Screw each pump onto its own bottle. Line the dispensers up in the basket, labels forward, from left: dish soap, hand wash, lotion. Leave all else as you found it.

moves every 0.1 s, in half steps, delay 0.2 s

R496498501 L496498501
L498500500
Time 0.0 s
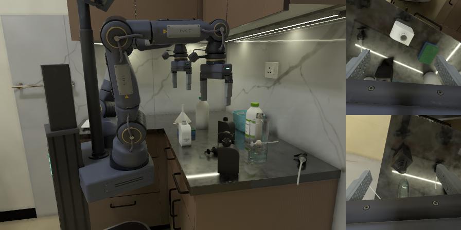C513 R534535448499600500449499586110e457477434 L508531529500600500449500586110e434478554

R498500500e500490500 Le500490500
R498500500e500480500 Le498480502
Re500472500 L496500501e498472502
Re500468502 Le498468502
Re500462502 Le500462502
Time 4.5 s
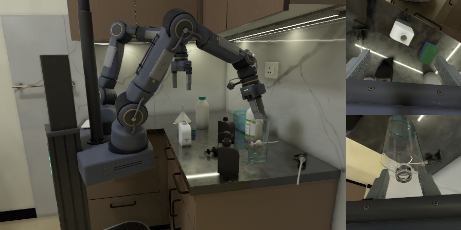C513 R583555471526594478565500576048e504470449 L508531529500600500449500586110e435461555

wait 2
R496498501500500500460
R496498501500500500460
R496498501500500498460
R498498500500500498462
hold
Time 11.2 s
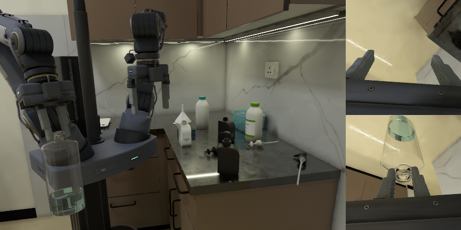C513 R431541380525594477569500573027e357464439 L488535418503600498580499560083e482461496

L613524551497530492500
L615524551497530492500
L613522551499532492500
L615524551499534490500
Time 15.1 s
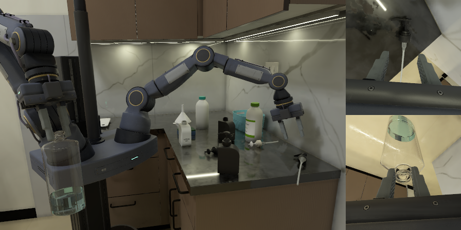C513 R432541380525594476569500573027e357464439 L619578470527594481577467446048e534498509

L521566490
L515548492
L509528495
L502510498
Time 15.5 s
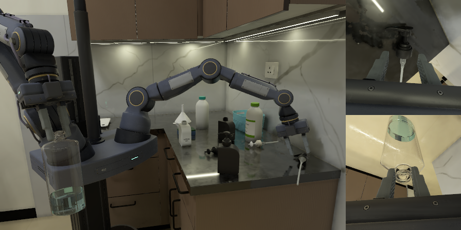C513 R432541380525594476569500573027e357464439 L626595468528594480577466447048e540514505

hold
L498498500
hold
L498498500500500500460
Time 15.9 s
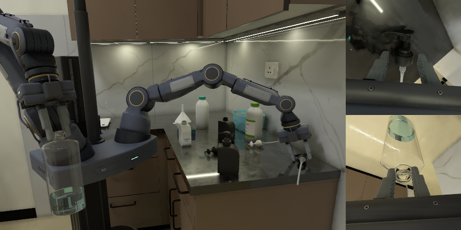C513 R432541380525594476569500573027e357464439 L626598467528594480577465447048e541515505

L498498502500500500460
L498498502500500500460
hold
L498498500500500500460
L498498500500500500469
L498494500
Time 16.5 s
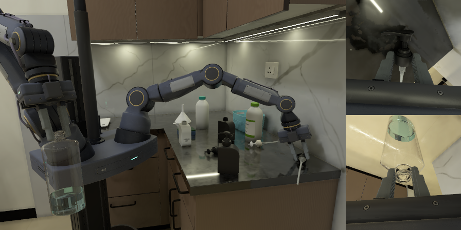C513 R432541380525594476569500573027e357464439 L626598467528594480577465447030e541515504

L498478500
L494456501
L475434507
L452424513
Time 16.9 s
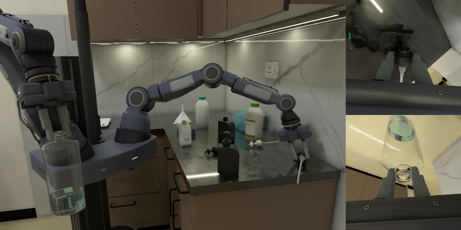C513 R432541380525594476569500573027e357464439 L626594467528594480577465447030e540513505

L433420519
L423422521
L419420523
L419420521
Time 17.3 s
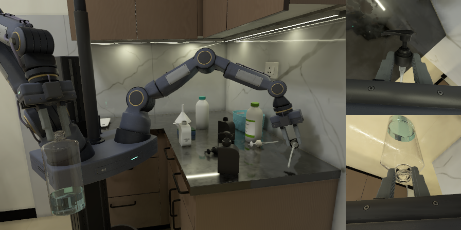C513 R432541380525594476569500573027e357464439 L614579471529594480577465447030e531493511

L421422521
L419422523
L421424521
L421422521
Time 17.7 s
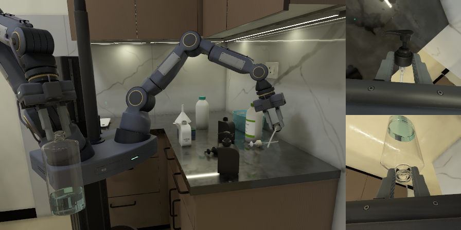C513 R432541380525594476569500573027e357464439 L598563475529594480577465447030e516477518

L431432518
L448450514
L471470509
hold
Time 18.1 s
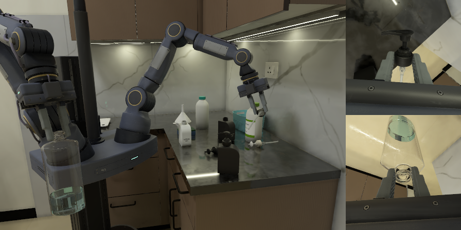C513 R431541380525594476569500573027e357464439 L584549479529594480577465447030e502468525

L498498500
hold
hold
hold
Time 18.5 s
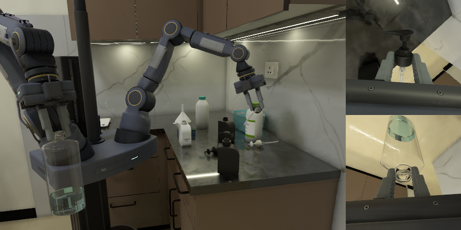C513 R432541380525594476569500573027e357464439 L583548479528594480577465447030e501467525

B499500504
B495499518
B489497537
B485496553
B483495561
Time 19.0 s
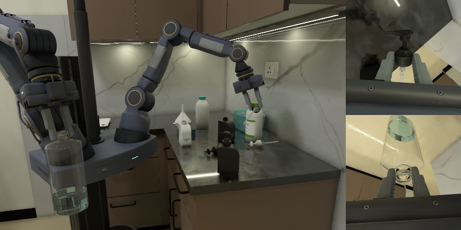C513 R435541382526594478565500576027e357464437 L582548488529594482580466451030e497467531

B483496561
B485496554
B489497540
B494499520
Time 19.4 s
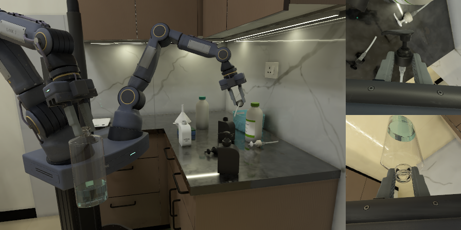C513 R446541390530594482551500586027e361464431 L573548520532594487587465465030e482467547

B499504513
B501511523
B501519541
B500526555
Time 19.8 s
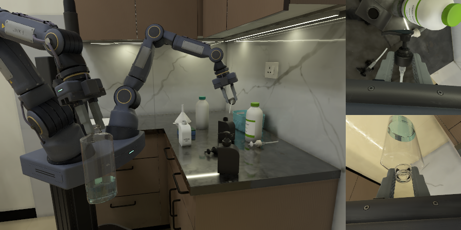C513 R452541394531594485546500589027e364464430 L570548531533594489589465470030e478467553

B500529561
B501528559
B501524551
B501516535
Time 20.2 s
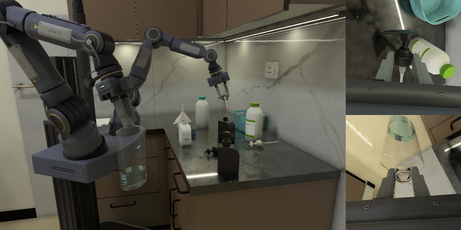C513 R473541414533594490530500595027e380464434 L566548569534594494593465486030e472467575

B500507516
hold
hold
hold
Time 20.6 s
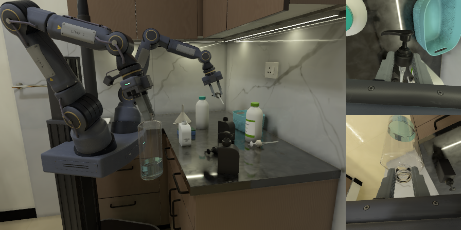C513 R480541422533594492524500597027e386464437 L563548583534594496593465492030e469467583

hold
hold
hold
hold
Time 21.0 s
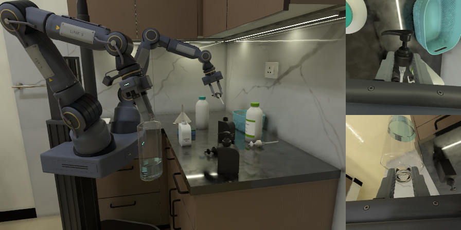C513 R480541422533594492524500597027e386464436 L563548582534594497593465492030e469467582

R520502524500492500500 L490486480480480503500
R544506552500482500500 L482476457460458508500
R565508574500476500500 L475466440444442516500
R572508584500474500500 L470460429435434525500
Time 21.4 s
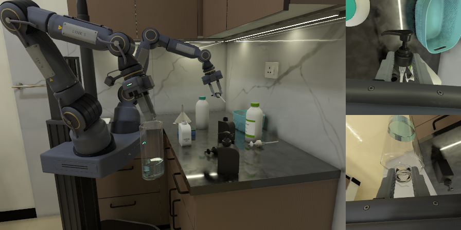C513 R484542426533594494519500598027e390463434 L562546579533594489594468510030e468467582

R578510591501470498500 L469454423432430532500
R578510591501470498500 L467452422434432536500
R578510591501468498500 L466452424436434545500
R576508590500470500500 L467454427438436551500
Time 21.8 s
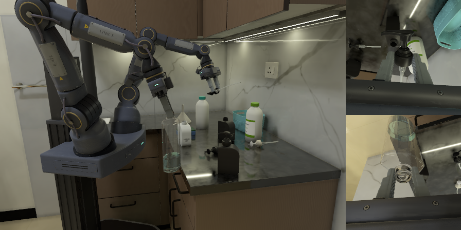C513 R500544444534594500499500600027e409461426 L556537563526588461579503561030e465466582

R576508590500470500500 L468454428441440558500
R576510590500470500500 L467454429443442562500
R572514584501470498500 L468454432445446566500
R564516576501474498500 L468454432447452573500
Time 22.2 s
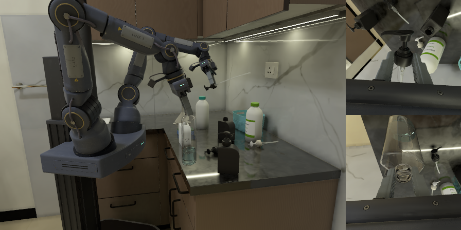C513 R517547463533594507477500597027e433464425 L550528548517574435535557574030e464465582

R541522549501484498500 L469452433451458578500
R519524521 L469454433454462580500
R503522502500498500500 L466452434456468584500
R498518499 L465450433457472587500
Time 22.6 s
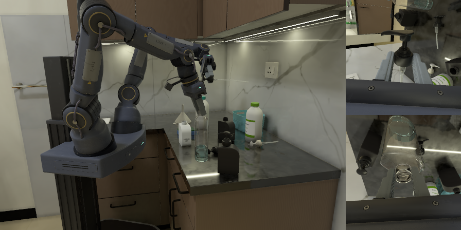C513 R527552474532594512465500594027e447467427 L544519534505553416473582550030e465465581

R497510498 L466448431462478591500
L466448428464484595500
R497498498 L466448431467492597500
L469450438469498594500
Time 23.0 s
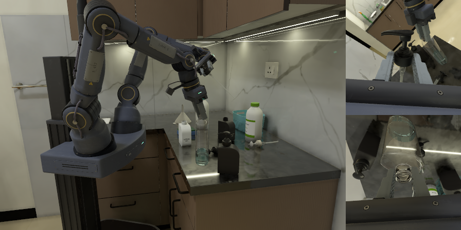C513 R527555474532594512464500593027e448468427 L537508520494527404420556521030e467466581

L473456446475502583500
L476466458481504563500
L485480477490502535500
L493490493496502512500
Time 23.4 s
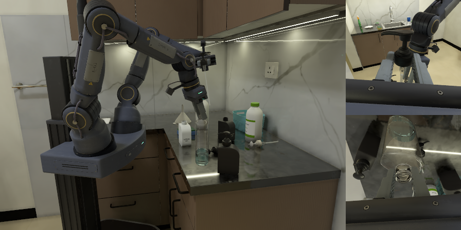C513 R527555474531594512464500593027e448468427 L532500509485503401401506515030e470466580

hold
L497500500500500500500
hold
hold
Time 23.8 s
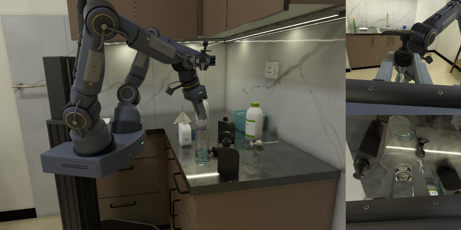C513 R527555474531594512464500593027e448468427 L531499508484500401401500516030e470467579

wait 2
R498500499
L497500500
R497500498
hold
